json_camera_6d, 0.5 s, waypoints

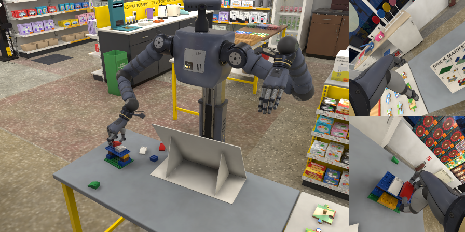R -300 147 1536, -12 93 34, -63 19 -75, 26, tips 17 20 107, 16 78 109, 6 45 63, -11 43 56, -22 41 51. L 346 -45 1098, 2 89 45, 57 -38 73, 96, tips 15 12 123, 21 -106 124, 4 -106 125, -13 -107 122, -28 -104 102. Base. Camera 907, -2 -89 -45
{"right": {"position": [-0.300, 0.147, 1.536], "rotation": [0.768, 0.300, -0.566, -0.630, 0.194, -0.752], "gripper": 0.026, "thumb": [0.017, 0.020, 0.107], "index": [0.016, 0.078, 0.109], "middle": [0.006, 0.045, 0.063], "ring": [-0.011, 0.043, 0.056], "little": [-0.022, 0.041, 0.051]}, "left": {"position": [0.346, -0.045, 1.098], "rotation": [-0.823, -0.242, 0.514, 0.568, -0.384, 0.728], "gripper": 0.096, "thumb": [0.015, 0.012, 0.123], "index": [0.021, -0.106, 0.124], "middle": [0.004, -0.106, 0.125], "ring": [-0.013, -0.107, 0.122], "little": [-0.028, -0.104, 0.102]}, "base": [0.000, 0.000, 0.000]}

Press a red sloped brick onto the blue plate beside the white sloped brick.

{"right": {"position": [-0.299, 0.157, 1.536], "rotation": [0.768, 0.294, -0.569, -0.632, 0.201, -0.749], "gripper": 0.011, "thumb": [0.016, 0.032, 0.101], "index": [0.018, 0.063, 0.105], "middle": [0.006, 0.045, 0.063], "ring": [-0.011, 0.043, 0.056], "little": [-0.021, 0.040, 0.052]}, "left": {"position": [0.346, -0.045, 1.098], "rotation": [-0.823, -0.242, 0.514, 0.568, -0.383, 0.729], "gripper": 0.096, "thumb": [0.015, 0.012, 0.123], "index": [0.021, -0.106, 0.124], "middle": [0.004, -0.106, 0.125], "ring": [-0.013, -0.107, 0.122], "little": [-0.028, -0.104, 0.102]}, "base": [0.000, 0.000, -0.001]}
